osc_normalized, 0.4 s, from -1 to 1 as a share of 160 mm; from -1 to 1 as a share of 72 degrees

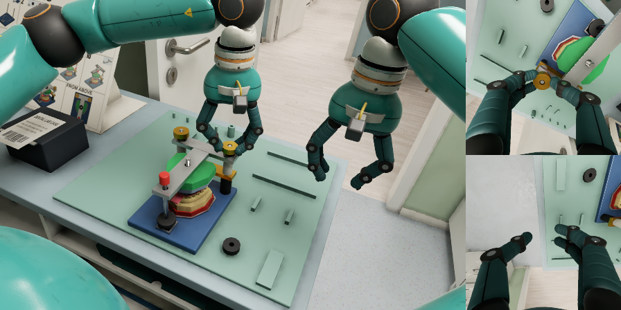R 452 -238 159, 0 1 -100, 1 100 1, 35, tips 0 -26 145, 12 26 147, -12 25 147. L 468 -45 135, 1 -3 -100, -50 87 -3, 18, tips 0 18 145, 12 -16 146, -12 -18 146. Base. Camera 24 -224 467, 75 29 -60, 41 -91 8

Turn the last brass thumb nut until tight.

[0.000, 0.000, 0.000, 0.000, 0.000, 0.000, 0.45, 0.000, 0.000, 0.000, 0.000, 0.000, 0.000, 0.000, 0.000, 0.000, 0.003, 0.004, -0.001, 0.001, 0.000, 0.033, 0.61, 0.000, 0.170, 0.071, 0.000, -0.135, 0.047, 0.000, -0.142, 0.054, 0.000, 0.000, 0.000]
